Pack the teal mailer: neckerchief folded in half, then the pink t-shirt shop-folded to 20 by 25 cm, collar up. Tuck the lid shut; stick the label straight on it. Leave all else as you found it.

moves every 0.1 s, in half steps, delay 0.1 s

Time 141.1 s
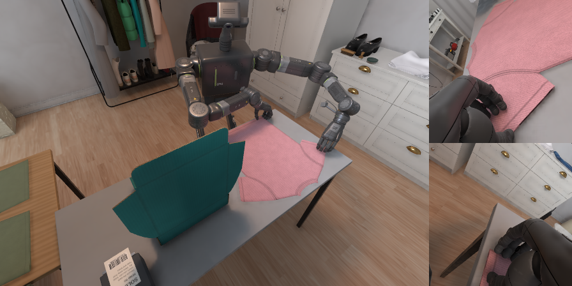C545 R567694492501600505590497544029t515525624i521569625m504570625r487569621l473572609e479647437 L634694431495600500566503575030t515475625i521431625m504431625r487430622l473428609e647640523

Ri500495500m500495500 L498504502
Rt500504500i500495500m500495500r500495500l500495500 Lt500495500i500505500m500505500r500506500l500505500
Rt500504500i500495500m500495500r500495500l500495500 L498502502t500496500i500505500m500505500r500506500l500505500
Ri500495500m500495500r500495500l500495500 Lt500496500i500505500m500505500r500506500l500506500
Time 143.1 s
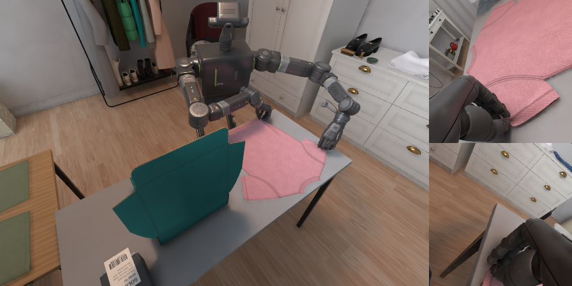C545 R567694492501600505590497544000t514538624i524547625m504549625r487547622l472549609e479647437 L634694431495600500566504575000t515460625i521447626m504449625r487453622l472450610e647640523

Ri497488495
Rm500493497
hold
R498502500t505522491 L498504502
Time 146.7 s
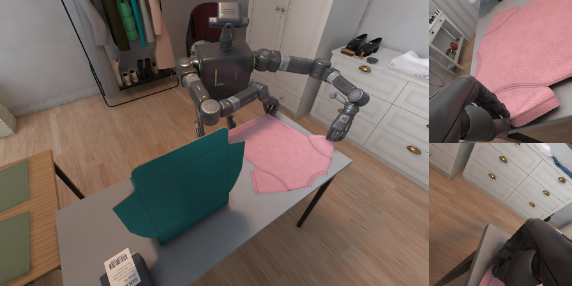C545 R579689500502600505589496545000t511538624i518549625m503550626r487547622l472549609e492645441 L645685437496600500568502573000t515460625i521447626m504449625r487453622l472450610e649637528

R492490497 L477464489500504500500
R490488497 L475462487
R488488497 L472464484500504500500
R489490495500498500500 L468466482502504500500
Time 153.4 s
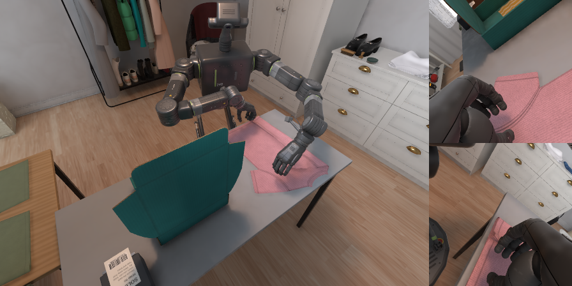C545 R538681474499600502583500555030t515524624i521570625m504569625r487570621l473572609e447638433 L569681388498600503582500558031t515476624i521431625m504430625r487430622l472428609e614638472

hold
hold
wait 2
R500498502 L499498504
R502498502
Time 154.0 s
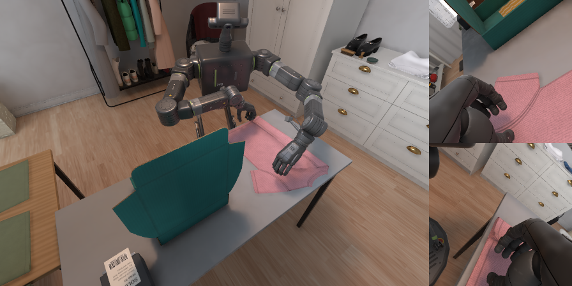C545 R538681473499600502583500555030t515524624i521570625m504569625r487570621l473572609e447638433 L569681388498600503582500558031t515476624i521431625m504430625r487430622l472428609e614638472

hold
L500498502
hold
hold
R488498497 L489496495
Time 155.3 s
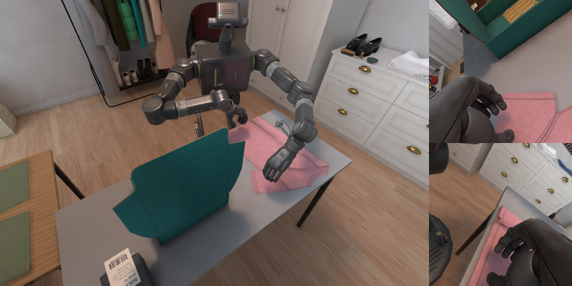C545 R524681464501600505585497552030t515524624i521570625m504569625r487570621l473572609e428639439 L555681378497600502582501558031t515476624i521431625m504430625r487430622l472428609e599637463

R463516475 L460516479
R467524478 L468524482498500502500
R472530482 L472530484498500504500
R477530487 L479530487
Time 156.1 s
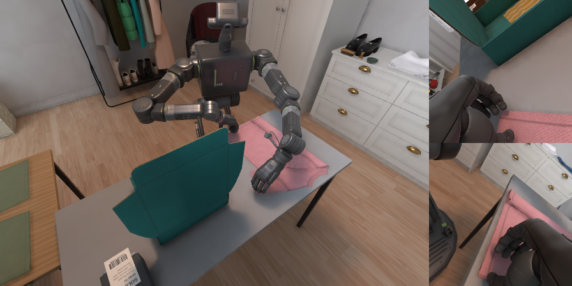C545 R514689458501600505586496552030t515524624i521570625m504569625r487570621l473572609e418643445 L545689372495600501581504558031t515476624i521431625m504430625r487430622l472428609e584640459

hold
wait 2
R504496502 L503496504
hold
hold
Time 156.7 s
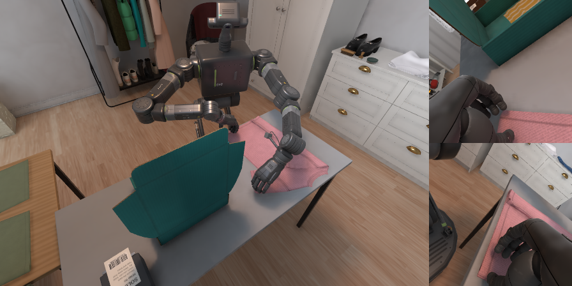C545 R515689458501600505586496552030t515524624i521570625m504569625r487570621l473572609e418643444 L546689372495600501581504558031t515476624i521431625m504430625r487430622l472428609e585640459

L501498504
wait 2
R502500502 L501500504
R502506502 L501504504
R504510502 L501508504
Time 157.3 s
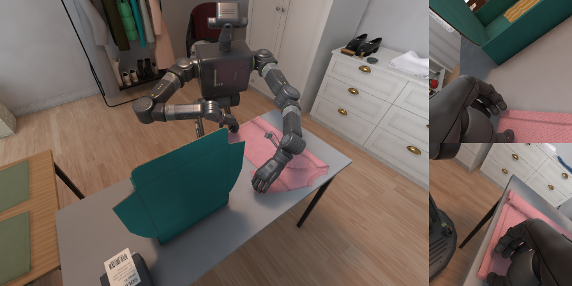C545 R515690458501600505586496552030t515524624i521570625m504569625r487570621l473572609e419643444 L546690373495600501581504558031t515476624i521431625m504430625r487430622l472428609e585640460

R504510502 L502510502
R504510502 L499510504
R502510502 L499508504
R502510502 L499508504
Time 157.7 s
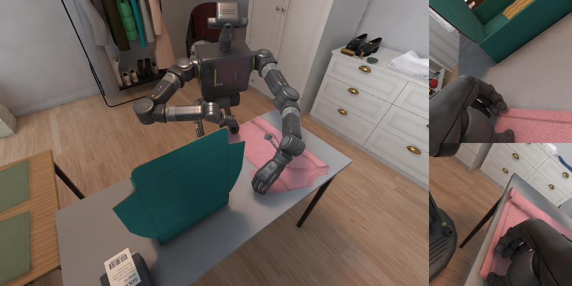C545 R515692458501600505586496552030t515524624i521570625m504569625r487570621l473572609e419645444 L546692373495600501581504558031t515476624i521431625m504430625r487430622l472428609e584641460

R502508502 L502508502
R502510502 L501510504
R502510502 L501508504
R502508502 L501506504
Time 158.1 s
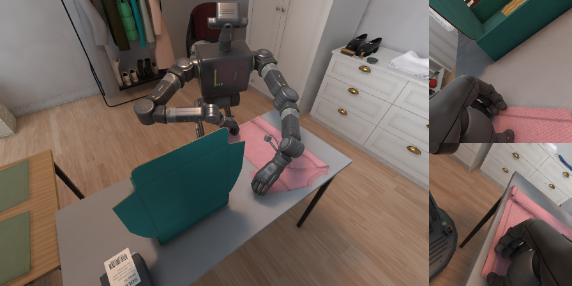C545 R516694458501600505586496551030t515524624i521570625m504569625r487570621l473572609e419646445 L546694373495600501581504558030t515476624i521431625m504430625r487430622l472428609e584642460

R502498502 L500498502
hold
Lt501500501
L501498504
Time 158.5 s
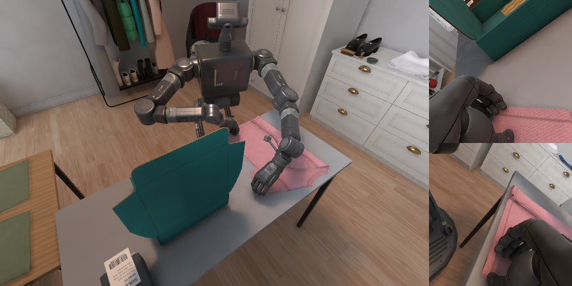C545 R516694458501600505586497552030t515524624i521570625m504569625r487570621l473572609e419646444 L545694372495600501581504558031t515476624i521431625m504430625r487430622l472428609e583642459

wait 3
R500500502m500501500
R500502502
L502502502
Rt501500501
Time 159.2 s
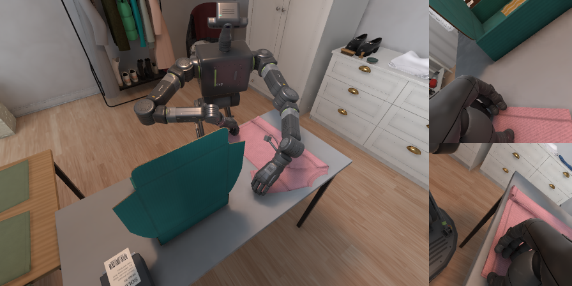C545 R516694458501600505586496552030t515524624i521570625m504570625r487570621l473572609e419646445 L546694373495600501581504558030t515475625i521431625m504430625r487430622l472428609e584642460

L499502504t500501500
R502504502
Lt501501500
hold
Rt501500500
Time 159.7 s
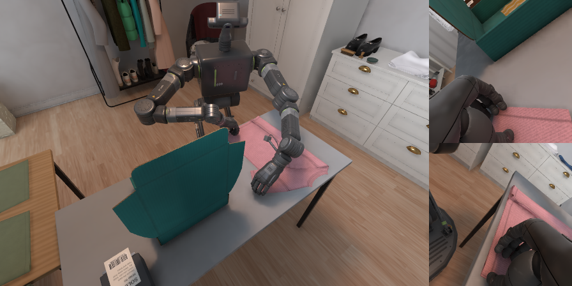C545 R516694458501600504586497552030t515524625i521570625m504570625r487570621l473572609e419646444 L546694373495600501581504558030t514476624i521431625m504430625r487430622l472428609e584642460

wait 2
Rt500506500i500496500m500495500r500495500l500495500 Lt501495500i500505500m500504500r500505500l501506500
R500502502 L502504502
Ri500496500m500495500l500495500 Li500505500m500504500r500505500
Rt500506499i500496500m500495500r500495500l500495500 L500502502t500495500i500505500m500505500r500505500l500504500
Rt500505500i500496500m500495500l500495500 Li500505500r500505500l500504500
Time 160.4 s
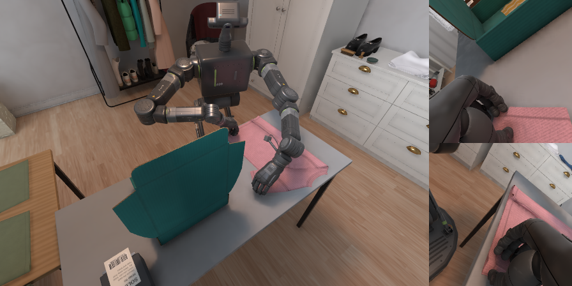C545 R516694458501600505586497552020t515530625i521565625m504565625r487565621l472567609e419646444 L546694373495600501581504558021t515472624i521436626m504435625r487436622l473434609e583642460

Rt500505500i500496500m500495500r500495500l500495500 Lt500496500i500506500m500505500r500505500l500504500
Rt500504500i500496500m500495500r500495500l500495500 Lt500495500i500506500m500505500r500505500l500504500
Rt500505500i500496500m500495500r500495500l500495500 Lt500495500i500506500m500505500r500505500l500504500
R502504502t500505500i500496500m500495500r500495500l500495500 Lt500495500i500506500m500505500r500505500l500504500
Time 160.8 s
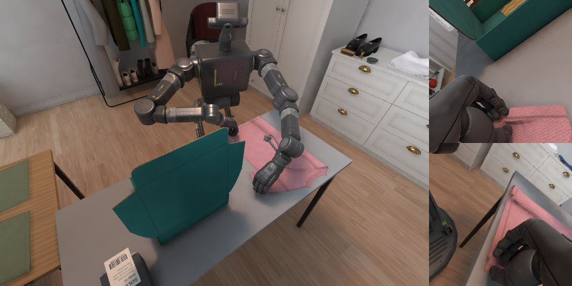C545 R516694458501600505586497552009t515535625i521560625m504559625r487559621l472560609e419646445 L545694373495600501581504558010t515467625i521443626m504441625r487442622l473439609e583642460

Rt500505500i500496500m500495500r500495500l500494500 L501504504t500494500i500506500m500505500r500505500l500504500
R500502502t500505500i500496500m500495500r500495500l500494500 Lt500494500i500507499m500505500r500505500l500504500
Rt500506500i500495500m500495500r500495500l500494500 Lt501494500i500507498m500505500r500506500l500504500
R500504502t500507500i500495500m500495500r500495500l501495500 L502504502t501493500m500505500r500506500l500504500
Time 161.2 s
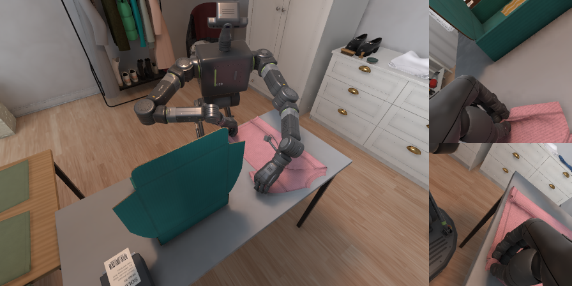C545 R516694458501600505586496552001t515539625i521556626m504554626r487553622l472553609e419646445 L545694373495600500581504558000t514463625i521448626m504447625r487448622l472444609e584642460

Rt500506499i500494499m500499499r500495500 Lt501497499m500505500l500504500
Rt500503498i500492498 Lt501493498i499504499m500501500l500505500
R500504500i500492498 L502504502t502484495i498509497m500503498
Rt501512497i499496498m501497499 Lt503476491i498513495m501504497
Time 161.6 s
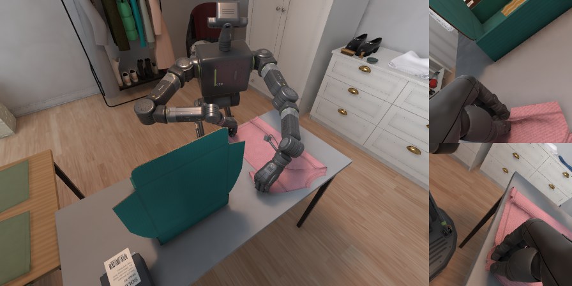C545 R516694458502600505586496552000t515539626i521554626m504554626r487548622l473549609e419646445 L545694373495600500581504558000t514462625i522449626m504450626r487453622l472449609e583642460

R500502502t502521495i499493497m501495499 L502502502t504473489i498514494m501505497
Rt503529490i499489495m501493497
Rt503530488i499485494m500492496
Ri498485494 L502502502
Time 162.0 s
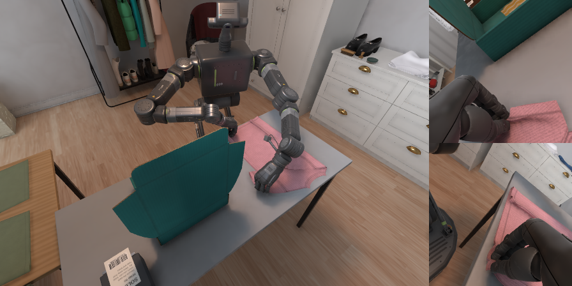C545 R516694458501600505586496551000t514541626i522555626m504554626r487547622l473549609e419646445 L545694373495600501581504558000t513460625i520448626m504450625r487453622l472451609e584642460

Rt504528489
L502504502
hold
hold
R500504500
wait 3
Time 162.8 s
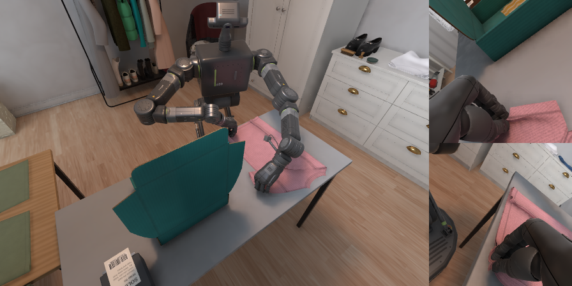C545 R516694458501600505586496552000t512542625i521555626m503555626r487547622l473549609e419646445 L545694373495600501581504558000t513460625i519448626m504450625r487453622l472451609e583642460

hold
hold
L502502502
R502502502
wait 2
R502500502 L505494505
R502496502 L507484507
R504492502 L511472507
R503488504 L513464510
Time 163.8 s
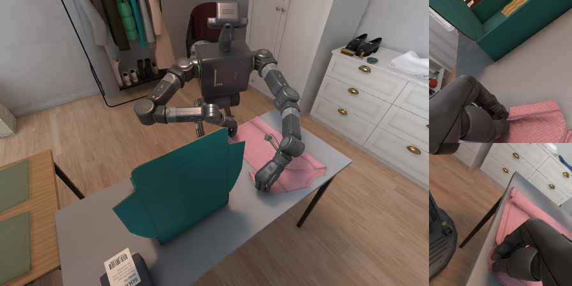C545 R516693458501600505586496552000t512542625i521555626m503555626r487547622l473549609e419646444 L546692373495600501581504558000t513460625i519448626m504450625r487453622l472451609e586642460

R505486505 L515462512
R505484505 L516462514500500498500
R505484505 L518460514
R505484505 L522460517
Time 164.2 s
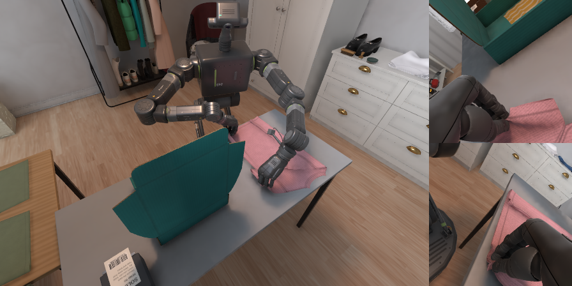C545 R517691459501600505586496552000t512543625i521555626m503555626r487547622l473549609e420644444 L550684375496600501581503558000t513460625i519448626m504450625r487453622l472451609e592639461

R507486507 L526462519502500500500
R509486507 L530462520
R511488507500500502500 L533464522
R511488509 L535466527500502498500
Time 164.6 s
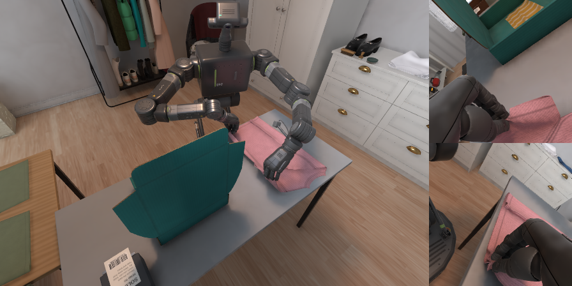C545 R518688460501600505586497552000t512543625i521555626m503555626r487547622l473549609e422644443 L555677379496600501581503558000t513460625i519448626m504450625r487453622l472451609e599637464

R513488510 L543466530
R515488512 L546466532502500498500e546484522
R517488512 L552468537e551484527
R516490514498498502500 L554472539
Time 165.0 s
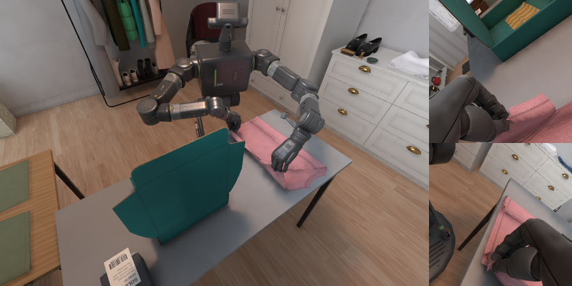C545 R521686461500600505586497552000t512543625i521555626m503555626r487547622l473549609e425643441 L564671385497600502582501558000t513460625i519448626m504450625r487453622l472451609e609634468

R517492512 L554480537
R517496512 L554488537
R517498512500500502500 L554500537502502498500
R516502514500498502500 L552508537500504498500
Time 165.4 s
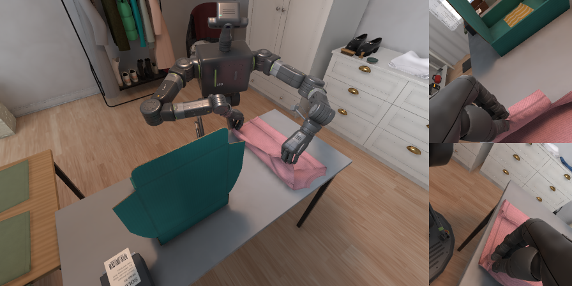C545 R524685464499600504585499552000t512543625i521555626m503555626r487547622l473549609e429642439 L575669392497600502582501558000t513460625i519448626m504450625r487453622l472451609e619635475

R515504512 L550518535500504500500
R515506512500496500500 L552522535
R515506512 L548526534502502500500i500516494
R513508512498498502500 L544526532500504500500e528510532
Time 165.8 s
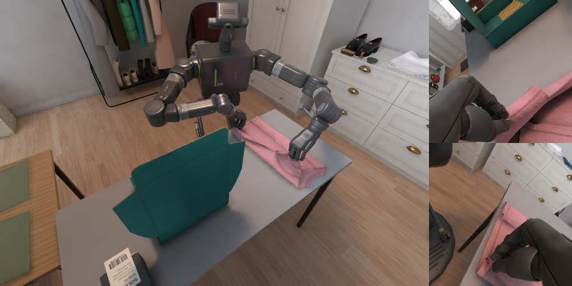C545 R528687466498600504584499554000t512543625i521555626m503555626r487547622l473549609e433643438 L585673399498600502583501556000t512460625i519448626m504449625r487453622l472451609e626638482

R511508509498498502500 L537528527500504500500
R509506507 L535528525t506475490
R509508507 L529530524502502500500
R507508507 L529530522500502500500
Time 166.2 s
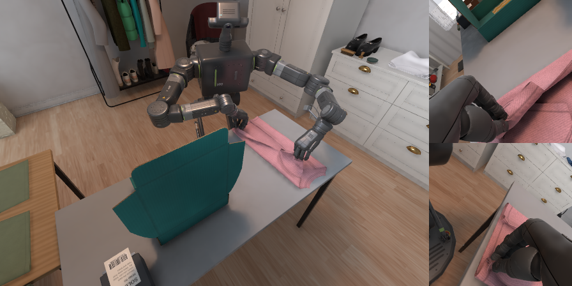C545 R530688467497600503583501555000t512543625i521555626m503555626r487547622l473549609e436644437 L593679403497600503584501554000t511460625i517448626m504450625r487453622l472451609e631641488

R507508507 L526532519500504500500
R505506507 L522530517
R503506506 L516528514
R501506504 L515526512500502498500
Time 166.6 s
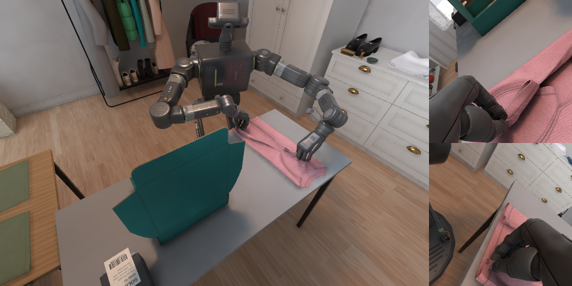C545 R531690468497600503583501555000t512542625i521555626m503555626r487547622l473549609e438645437 L598686407497600503585501553000t511460625i517448626m504450625r487453622l472451609e633644491

R501506504 L513524510
R501506504 L511520509
hold
R500500502 L501502504
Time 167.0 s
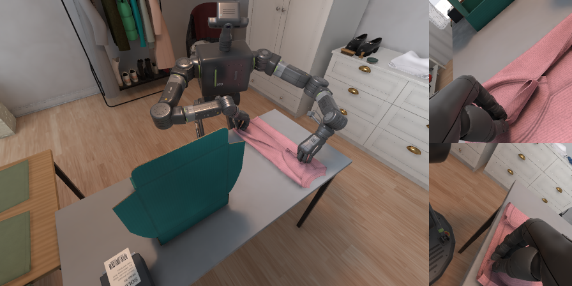C545 R532692469497600503583501555000t512542625i521555626m503555626r487547622l473549609e439646437 L600690408498600503585500552000t511460625i517448626m504450625r487453622l472451609e633646493

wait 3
L498498500
R496498501 L496498499
hold
hold
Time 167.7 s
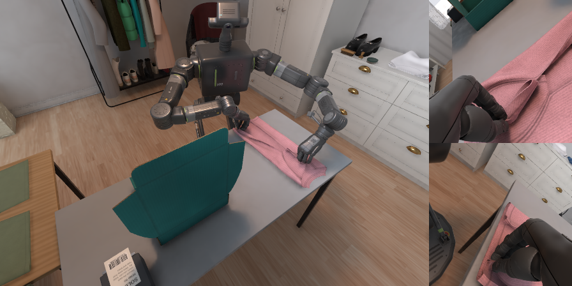C545 R532692469497600503583501555000t512542625i521555626m503555626r487547622l473549609e438646437 L600690408498600503585500552000t511460625i517448626m504450625r487453622l472451609e633646493

R498500502
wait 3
L494496497
L491494495
L485492492
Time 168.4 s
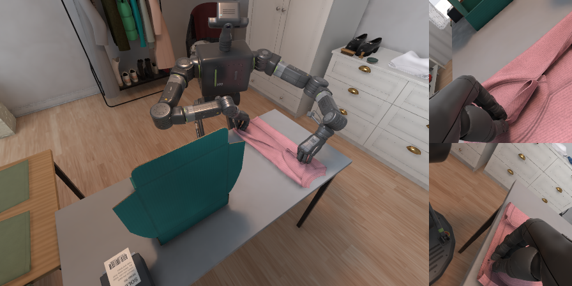C545 R532692469497600503583501555000t512542625i521555626m503555626r487547622l473549609e438646437 L599690408498600503585500552000t511460625i517448626m504450625r487453622l472451609e633646492

L485492494
L485494494
L489494495
L490496497
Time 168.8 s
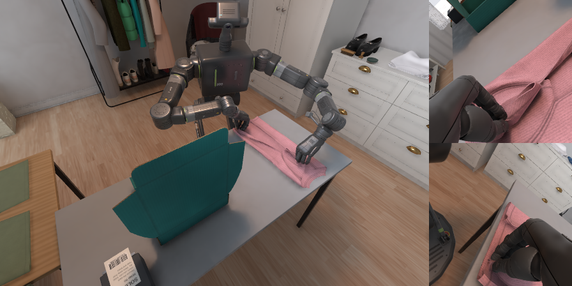C545 R532692469497600503583501555000t512542625i521555626m503555626r487547622l473549609e438646437 L597689406498600503585500552000t511460625i517448626m504450625r487453622l472451609e632645490

hold
hold
hold
hold
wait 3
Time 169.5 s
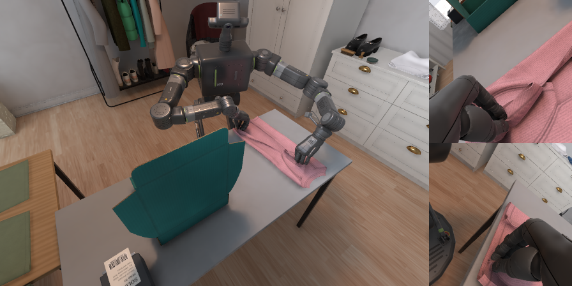C545 R532692469497600503583501555000t512542625i521555626m503555626r487547622l473549609e438646437 L596689406498600503585500552000t511460625i517448626m504450625r487453622l472451609e631645490

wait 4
Rt505522492i499489496m501493497r500502500l499502500 L500498502t506479492i503513495m500503498r500497500l500498501
R500496502t503505497i500500498m501503498r500509501l497510501 Lt505494497i503502499m499493500r500488501l498491501
Rt503487499i500512499m501512499r499522502l499518501 L502498502t504511499i502487500m500485500r500484500l499480501
R502496502t502482499i500515499m501514499r500517500l500518500 L501498504t502516500i501482501r500485500l500483500
R500498502500502498500t502479499i500515500m500512500r501509499l501511499 Lt502519500i501481499m500487500r501491499
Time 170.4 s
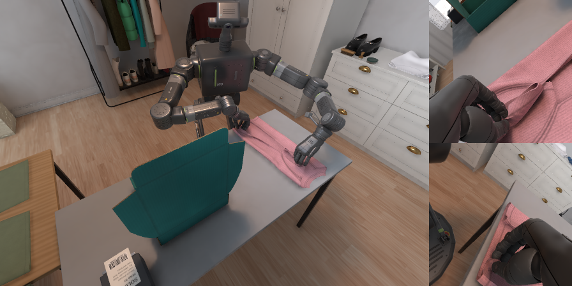C545 R532691469497600503583501555015t515534624i521564625m504565625r487565623l471565610e439646437 L597689406498600503585500552014t515467624i520438626m504438625r487438622l471434610e632645490

R500496502t500489500i500506500m500505500r501505498l501507499e500494498 Lt500509500i501491499m500493500r500492500l502494499
Rt500497500 L500498502i500499499e500494498
R500498502r500503500 Lr500496500
Ll500499500
